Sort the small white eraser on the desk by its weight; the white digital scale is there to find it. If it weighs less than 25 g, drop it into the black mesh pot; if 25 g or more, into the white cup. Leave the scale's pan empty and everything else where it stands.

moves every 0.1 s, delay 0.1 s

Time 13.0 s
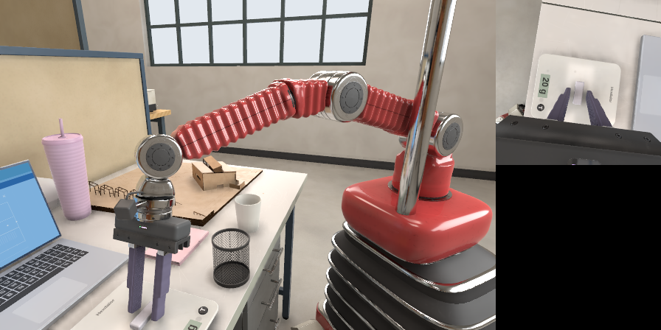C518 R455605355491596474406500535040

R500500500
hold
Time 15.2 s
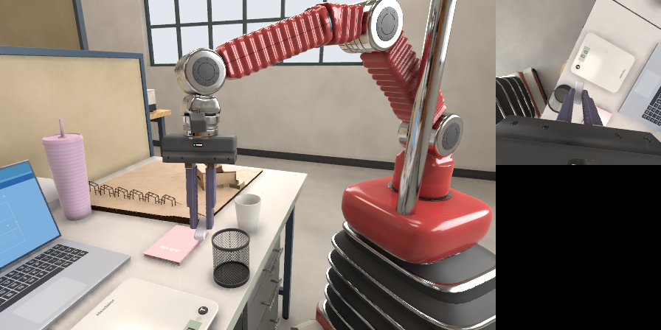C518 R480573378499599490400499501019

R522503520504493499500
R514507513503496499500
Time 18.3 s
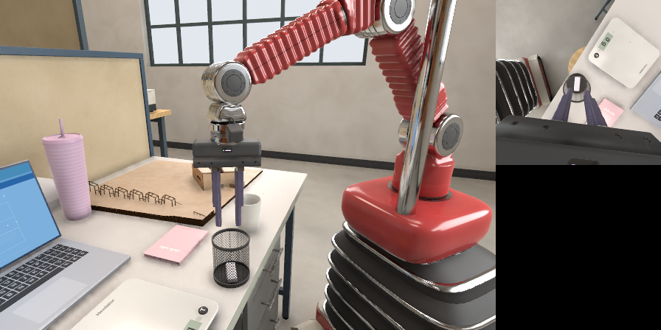C518 R490578388500600495400500492029

R494473501500500499540
R496482500500500499540
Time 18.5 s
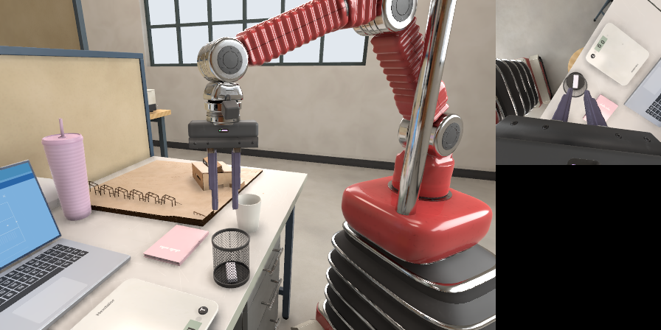C518 R489567388500600495400499492029

R498491500500500500540
R500496500500500500540
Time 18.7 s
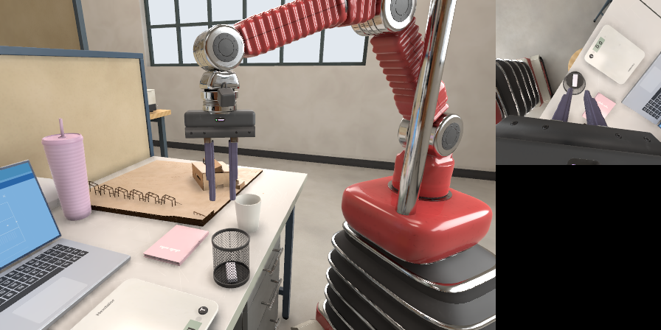C518 R488563388501600494400500492029

R500499500500500500533
hold
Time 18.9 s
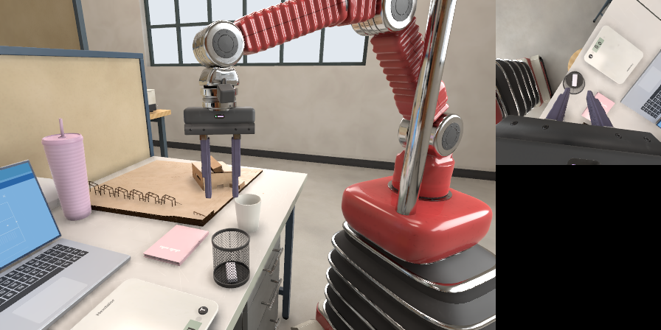C518 R487562388500600494400500492042

hold
hold
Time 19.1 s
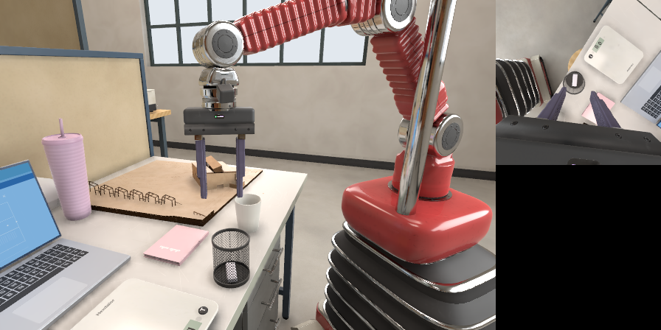C518 R487562388500600494400500492060

hold
hold
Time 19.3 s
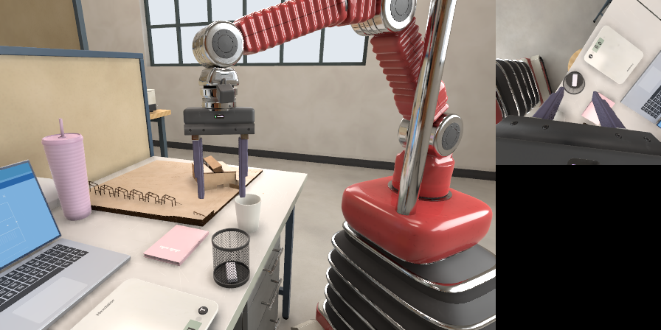C518 R487562388500600494400500492070

hold
hold
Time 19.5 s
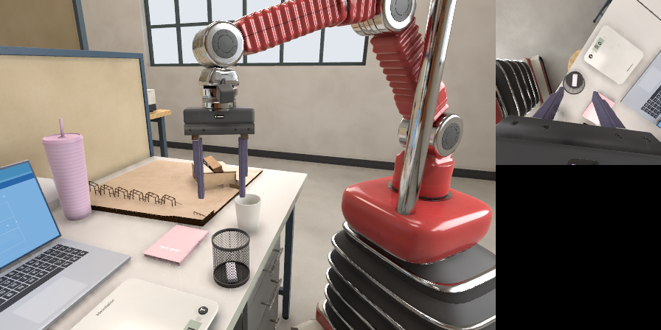C518 R487562388500600494400500492070

hold
hold
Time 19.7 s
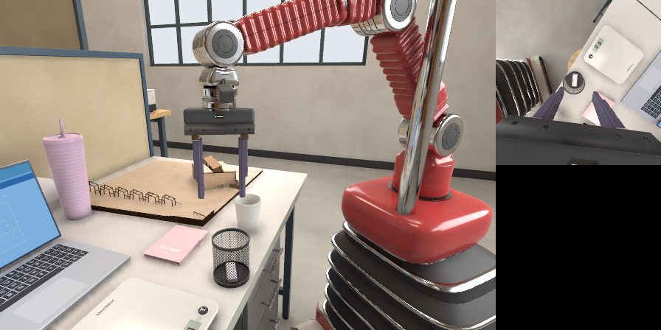C518 R487562388500600494400500492070

hold
hold
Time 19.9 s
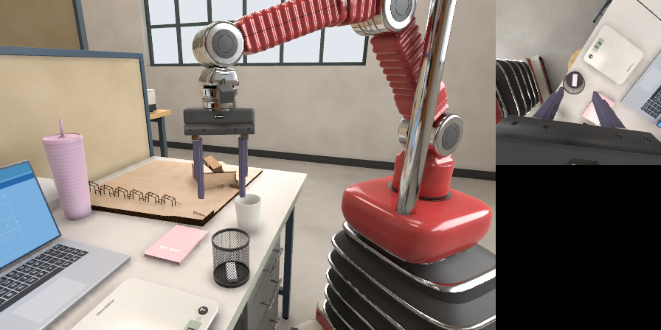C518 R487562388500600494400500492070

done
